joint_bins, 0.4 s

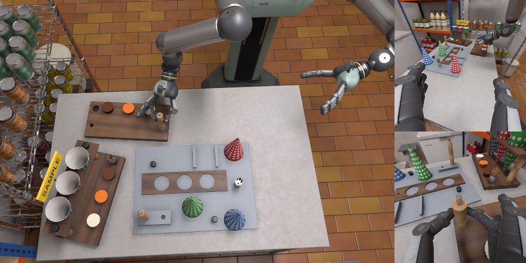R joints 113 -8 122 131 68 -57 -108, 525 -466 117, 81 -24 -54, -27 -96 2, 17, tips 0 -18 144, 23 79 145, 0 16 146, -23 78 145. L joints 37 51 -16 124 -62 11 158, 512 84 260, 29 -90 -34, -96 -27 -9, 126, tips 0 76 145, 23 -74 147, 0 -74 147, -23 -74 147. Torso joints 710. Base. Camera 1062 -355 1255, -39 2 -92, 4 100 1

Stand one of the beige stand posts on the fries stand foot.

129 128 128 129 129 128 127 38 128 109 136 128 128 128 128 156 143 128 128 128 128 128 128 128 128 128 128 255 128 128 128 128 128 128 128 128 128 128 128 128 128 128 128 128
